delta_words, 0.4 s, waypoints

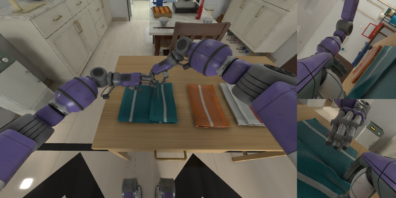R 56 427 422, 0 100 -1, -100 0 1, 35, tips 15 22 124, 21 72 125, 4 71 125, -12 72 122. L -7 394 351, 67 71 23, -74 64 21, 78, tips 15 0 124, 21 -93 125, 4 -93 125, -13 -93 121. Base. Head 0 54. Camera 1213, 0 81 58, 100 0 0

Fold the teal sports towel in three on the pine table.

R right 0 close 13t500507500i500493500m500491500r500490500 L right 0 tipaway 0 open 1t500500500i500499500m500501500r500501500
